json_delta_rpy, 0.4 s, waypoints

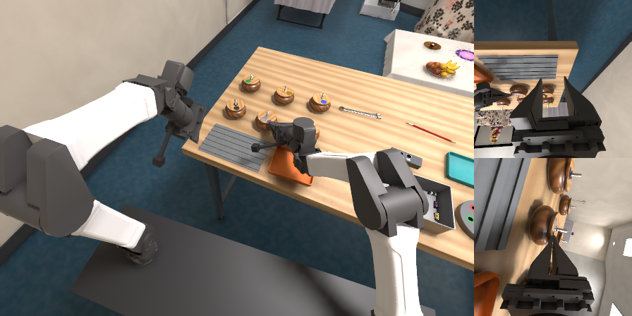R 589 76 906, 84 44 -31, 27 14 95, 1. L 380 291 976, 47 0 -88, 0 100 0, 40. Camera 22 22 1495, 54 18 -83, 31 -95 0

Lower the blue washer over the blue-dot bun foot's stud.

{"right": {"position": {"x": -1.9, "y": -0.6, "z": 2.0}, "rotation": {"roll": 0.0, "pitch": 0.0, "yaw": 0.4}, "grip": 0.20}, "left": {"position": {"x": 0.9, "y": 0.4, "z": 0.3}, "rotation": {"roll": 0.2, "pitch": -0.2, "yaw": 0.1}}}
